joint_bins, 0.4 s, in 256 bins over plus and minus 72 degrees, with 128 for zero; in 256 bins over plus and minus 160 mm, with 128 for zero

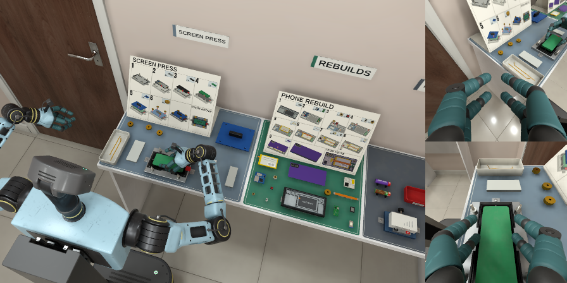R joints 29 41 -29 98 -87 79 -152, 474 -116 48, 0 77 -64, 100 0 0, 60, tips 19 -39 131, 19 37 131, -19 35 131, -19 -35 131. L joints -11 66 25 118 -83 67 -118, 478 314 169, 54 -54 -64, -71 -71 1, 15, tips 19 16 131, 19 -16 131, -19 -16 131, -19 16 131. Torso joints 674. Base. Camera -231 -473 1399, 53 12 -84, 27 -96 3

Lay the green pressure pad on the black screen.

128 128 128 128 128 128 128 173 128 128 128 128 128 128 128 136 128 128 121 128 128 128 128 128 128 128 128 35 128 128 128 128 128 128 128 128 128 128 128 128 128 128 128 128
